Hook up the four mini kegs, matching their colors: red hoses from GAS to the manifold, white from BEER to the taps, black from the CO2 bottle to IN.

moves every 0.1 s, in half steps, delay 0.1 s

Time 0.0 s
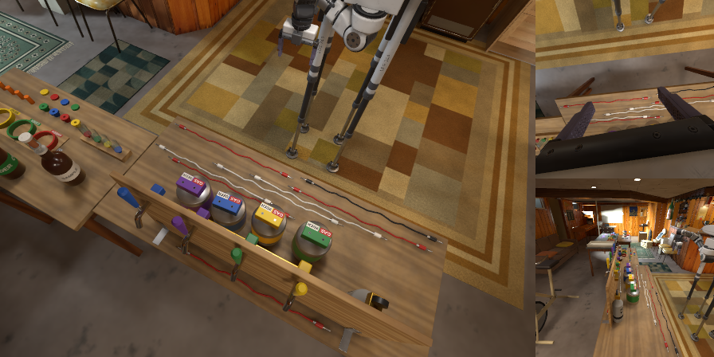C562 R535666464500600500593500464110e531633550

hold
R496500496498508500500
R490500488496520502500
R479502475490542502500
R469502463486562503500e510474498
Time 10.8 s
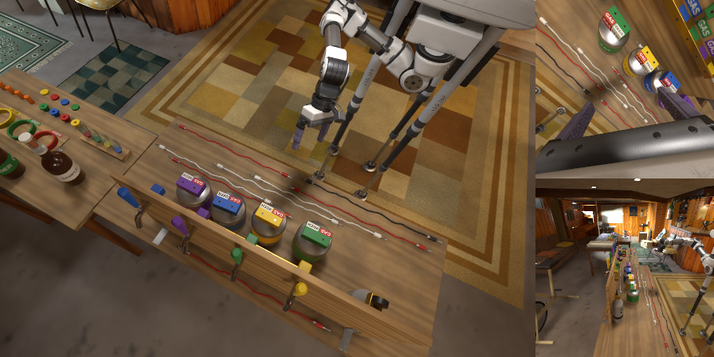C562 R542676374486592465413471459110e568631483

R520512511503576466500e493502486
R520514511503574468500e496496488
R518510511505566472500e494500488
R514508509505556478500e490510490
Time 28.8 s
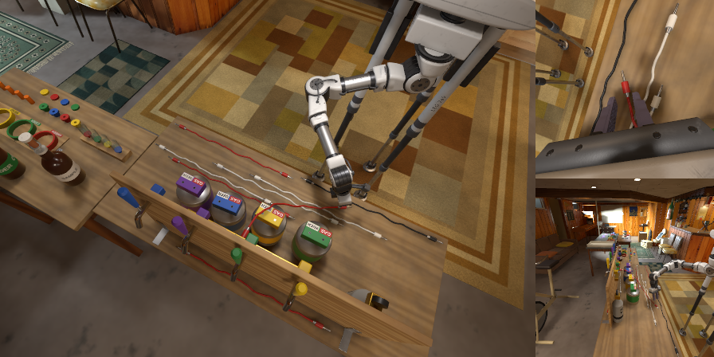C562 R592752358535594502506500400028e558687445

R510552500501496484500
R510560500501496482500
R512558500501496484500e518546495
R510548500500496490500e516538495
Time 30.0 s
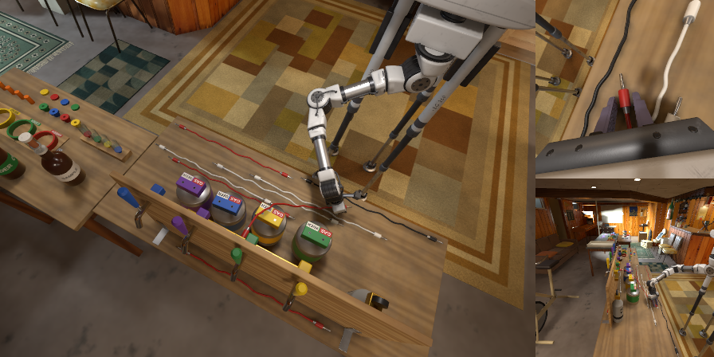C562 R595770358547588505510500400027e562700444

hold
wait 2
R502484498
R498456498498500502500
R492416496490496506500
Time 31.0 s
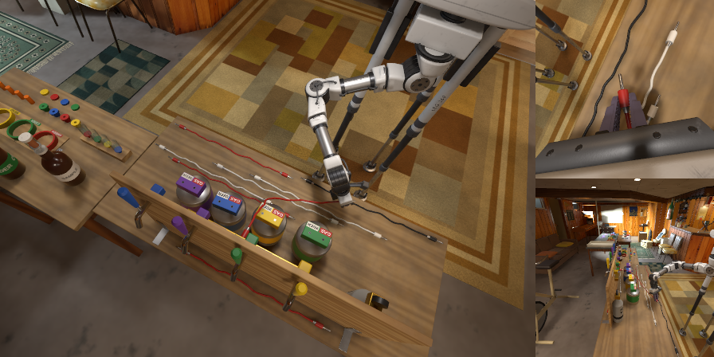C562 R594750357539592496516489402017e558689449

R475370481454470544500
R471372475456470548500
R467372467458468550500
R464372460462470553500e493438514
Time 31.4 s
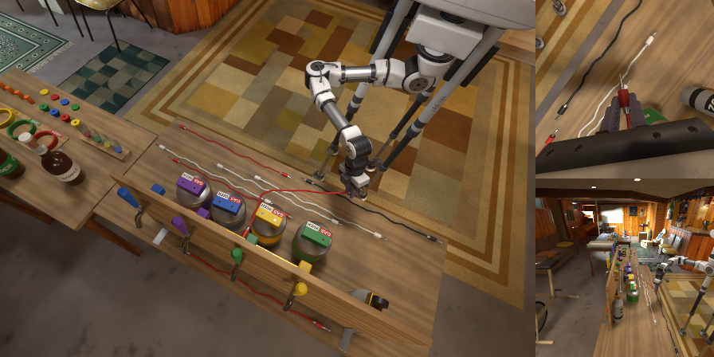C562 R589724354513595472543469415017e556676457

R460374454462470555500
R454378446464472559500
R446386438467472563500
R439412419469476567500
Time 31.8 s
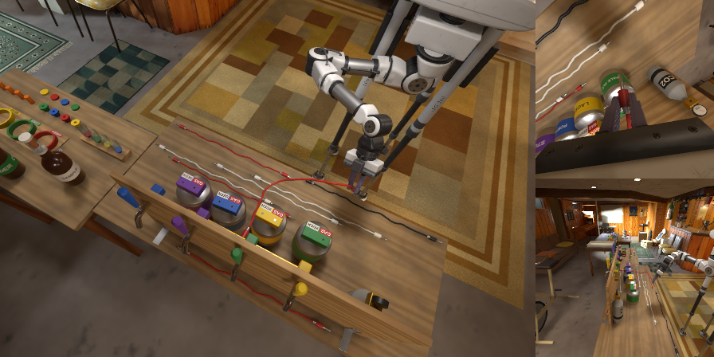C562 R581699345487584448571471436017e555663458

R434448405471478567500
R442508410478484553500e496524454
R451558422487490533500
R461584430493496516500
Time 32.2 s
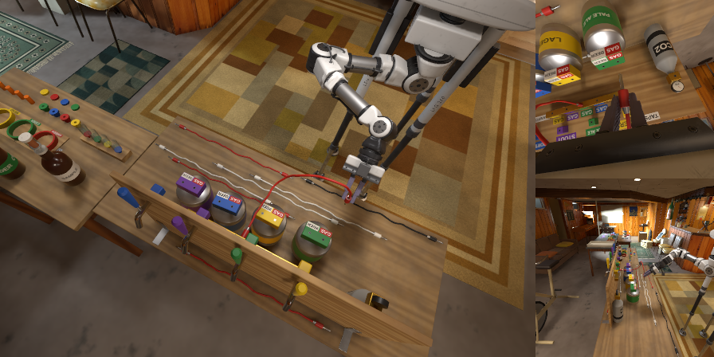C562 R568689326464561429588497452017e554661450

R463578432
R465560433
R467542437
R474526453
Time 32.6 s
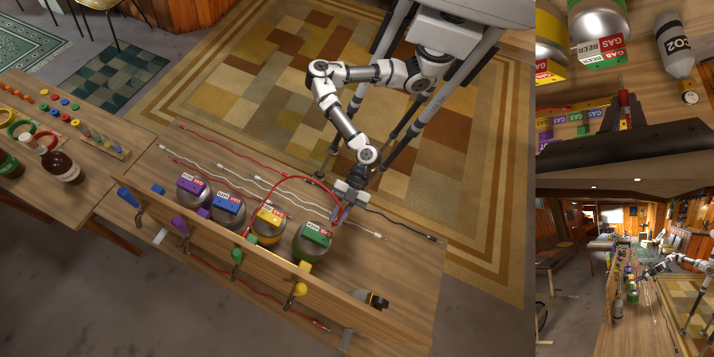C562 R561702312462557427588500453017e554668439

R483516471
R492508488
hold
hold
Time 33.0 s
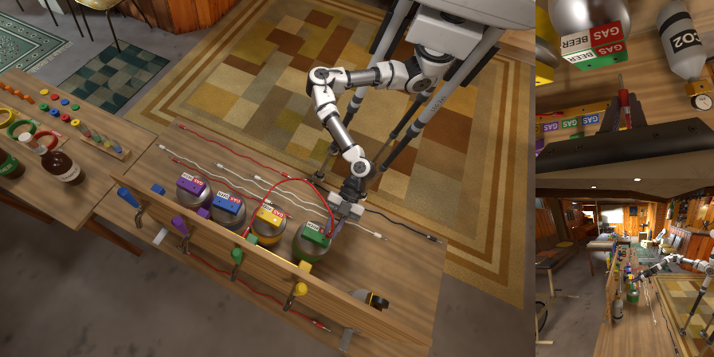C562 R558705307462557428588500453017e555669436

R500500500
hold
hold
R500516504500498502500
R498530506
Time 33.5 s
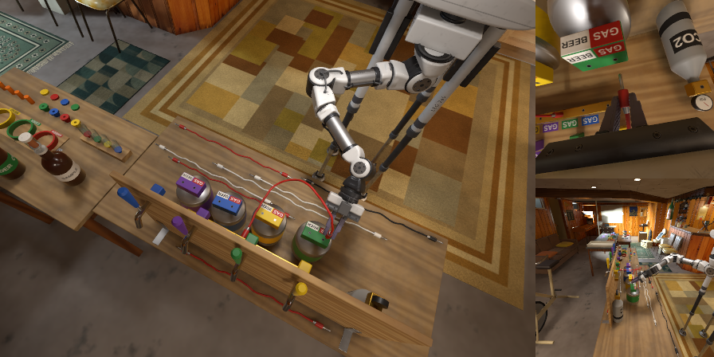C562 R558705307462557428588500453017e555669436

R498536506
R500528502
R502524502
R502520500
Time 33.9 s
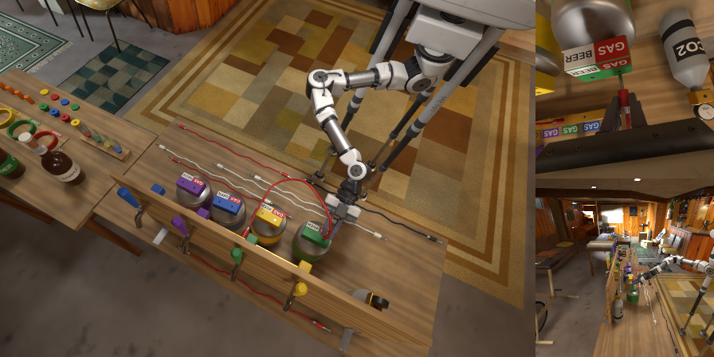C562 R558711308462557427589500454017e555672437

R500514500
hold
hold
hold
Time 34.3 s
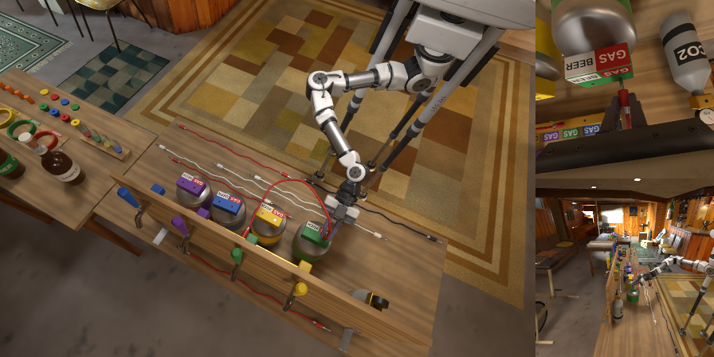C562 R558713308462557427589500454017e555674437

R500510500
R500520498
R500528498e504524498
R500534498502500498500e504524496
R500540498504500496500
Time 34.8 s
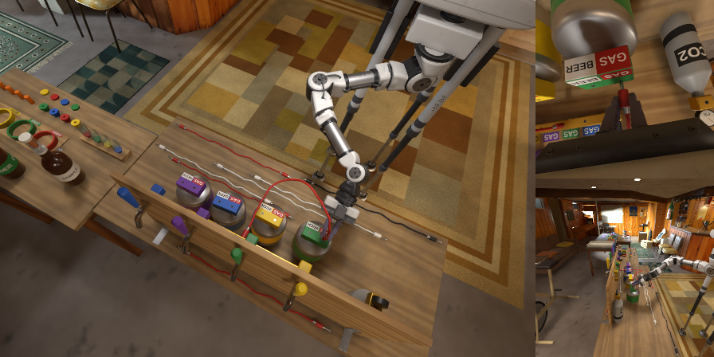C562 R558716308461556427589500454017e556677437

R500542498506500496500
R498548496508500496500
R498554496510500494500
hold
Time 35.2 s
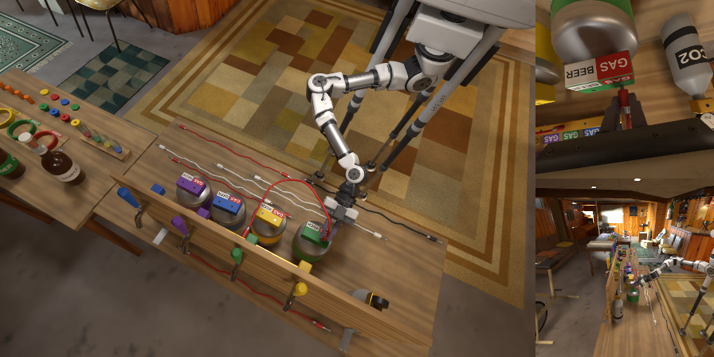C562 R558716308461556427589501454017e556678437

hold
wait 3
R500536498
hold
R500516498502500498500
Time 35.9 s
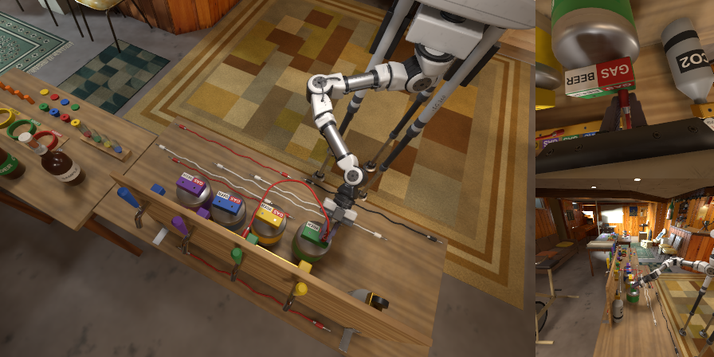C562 R558719308462557428589500454017e556678437

R500498498500500500500
R500492498500500500500
R500492498500500500512
R500492498498500502500
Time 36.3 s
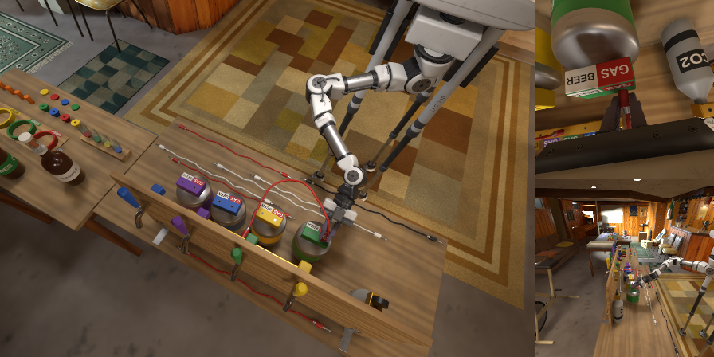C562 R558719308462558428589500454017e556678437

hold
hold
hold
hold
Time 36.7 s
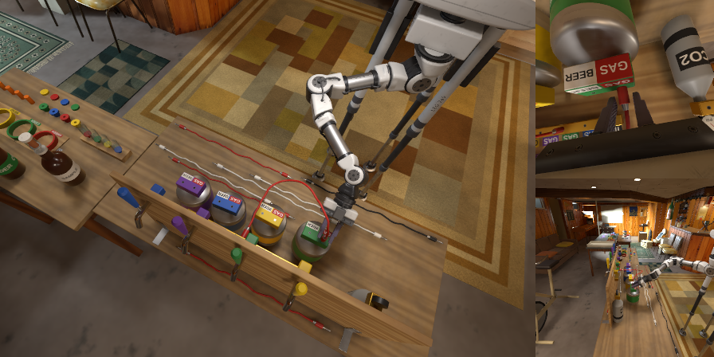C562 R558718307462557427589500454029e556677437

R502500502
R507488516496500502500
R515472531490500506500
R524446547482500509500
R530420555478500511500
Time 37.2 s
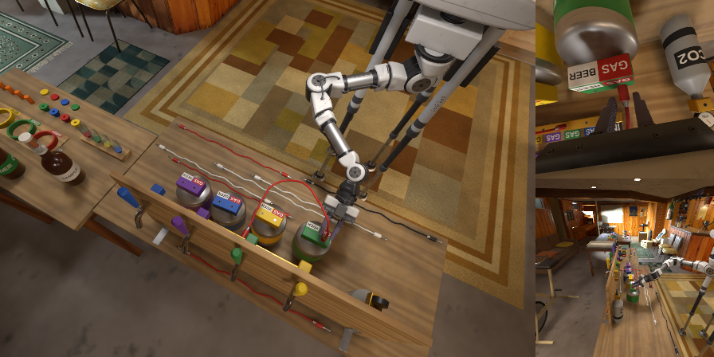C562 R559715310461554425589501454029e555678440

R528392555478500511500e499490564
R526376551482500509500e498472554
R530378559486500505500e500462552
R535392569490504498500
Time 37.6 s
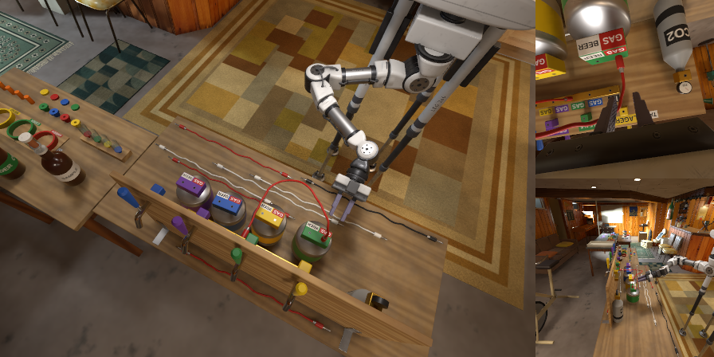C562 R565696321457540419589500454029e555676453

R531424571491514472500
R526458561490524444500
R514488545489532427500
R507504532489536423500
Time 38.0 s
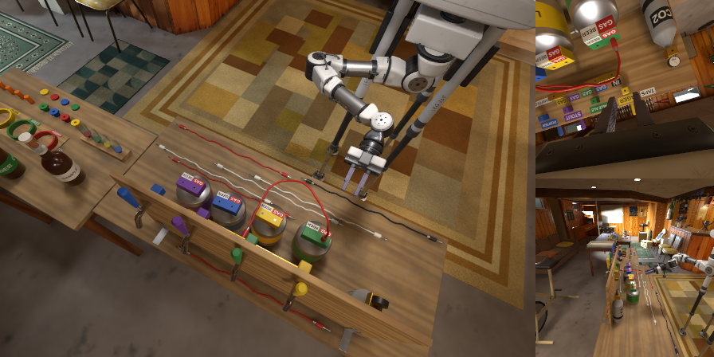C562 R572679336458543420580477445029e556674462

R505508526489540423500
R505508524491544424500
R505508524493546428500
R505508526495548430500
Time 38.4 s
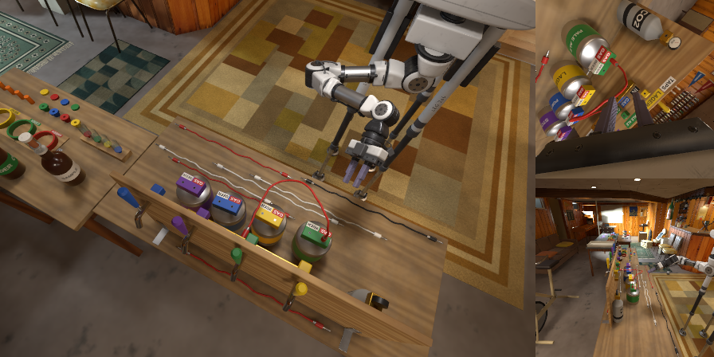C562 R573680341463557427546443432029e557680459

R505508528497552432500
R505506526497556434500
R505506526499558436500
R505506526501560438500e495486486
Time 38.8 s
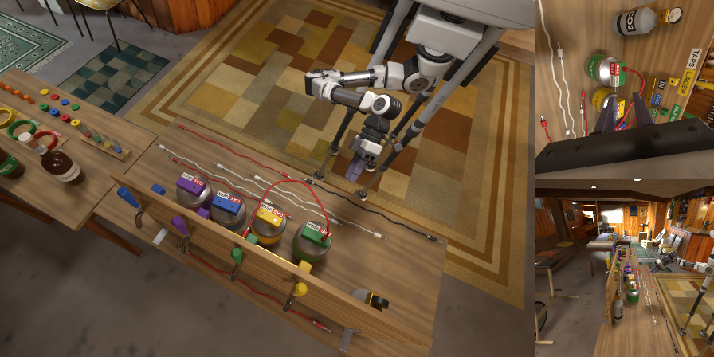C562 R574682346470572437489432428029e557685453

R505506528502564442500e488452506
R505504528504566444500e487428516
R505504528504568446500e491434514
R505504528506570448500e493432516
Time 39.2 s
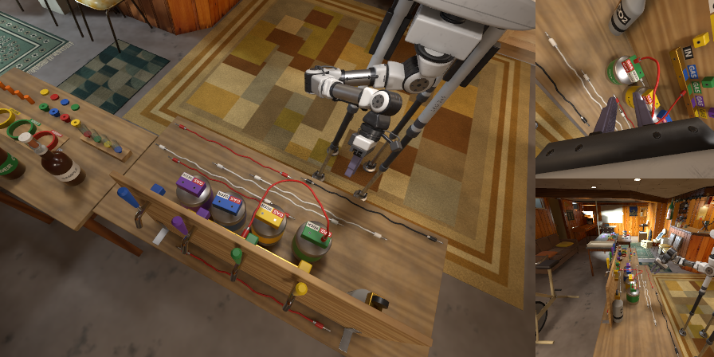C562 R575683352477584450435449444029e556679453

R505504528508572452500e495434514
R505502528510572456500e497434514
R505510530510574460500e500456510
R503520530511578466500e501448516
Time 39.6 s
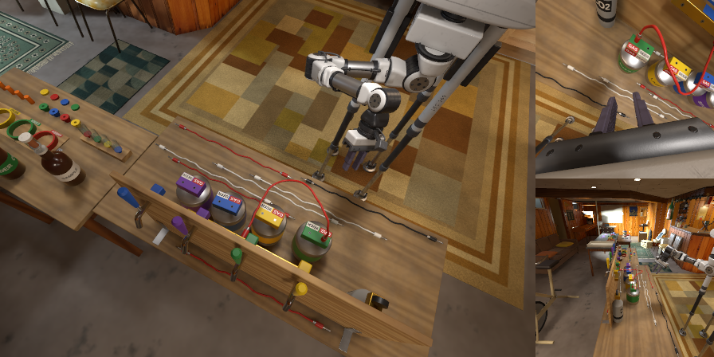C562 R576683358487593466402482489029e555664457

R499532532513580475500e501456514
R495540534513580484500e504462508
R493558536510582492500e502490504
R489568536510582500500e502488500
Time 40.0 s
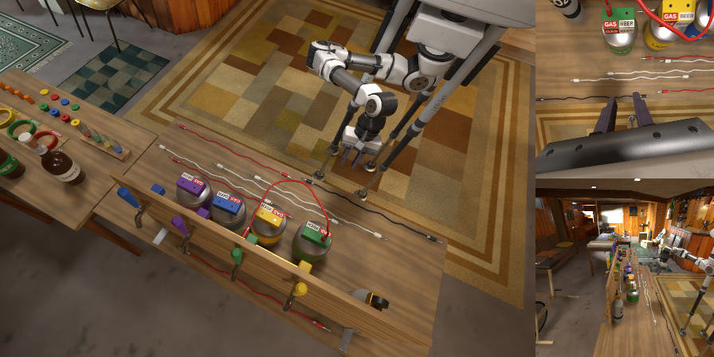C562 R575691365487597481409496542029e555657459

R487572535506582508500e504464504
R486580537503580514500e504466496
R486580537501580518500
R486582537499580518500
